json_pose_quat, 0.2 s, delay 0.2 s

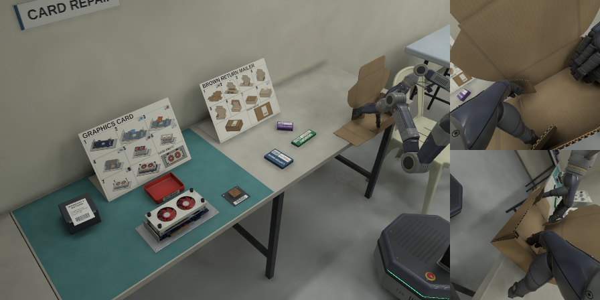R 517 -143 824, 31 -9 -95, 1 100 -9, 96, tips 15 -12 123, 21 95 127, 4 106 125, -13 107 122, -28 104 102. L 509 69 839, 4 -18 -98, -100 -1 -4, 96, tips 11 9 124, 20 -104 125, 4 -106 126, -13 -107 122, -28 -104 102. Base. Camera -288 1686 1988, 60 -50 -63, -64 -77 0
{"right": {"position": [0.517, -0.143, 0.824], "rotation": [0.159, -0.003, 0.986, -0.045], "gripper": 0.096, "thumb": [0.015, -0.012, 0.123], "index": [0.021, 0.095, 0.127], "middle": [0.004, 0.106, 0.125], "ring": [-0.013, 0.107, 0.122], "little": [-0.028, 0.104, 0.102]}, "left": {"position": [0.509, 0.069, 0.839], "rotation": [0.047, 0.705, -0.703, 0.077], "gripper": 0.096, "thumb": [0.011, 0.009, 0.124], "index": [0.020, -0.104, 0.125], "middle": [0.004, -0.106, 0.126], "ring": [-0.013, -0.107, 0.122], "little": [-0.028, -0.104, 0.102]}, "base": [0.000, 0.000, 0.000]}

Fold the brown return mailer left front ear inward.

{"right": {"position": [0.517, -0.144, 0.814], "rotation": [0.154, -0.006, 0.986, -0.061], "index": [0.025, 0.096, 0.126], "ring": [-0.013, 0.106, 0.122]}, "left": {"position": [0.510, 0.057, 0.838], "rotation": [0.042, 0.703, -0.706, 0.075], "thumb": [0.019, 0.013, 0.123], "index": [0.022, -0.106, 0.125], "middle": [0.004, -0.106, 0.125]}}
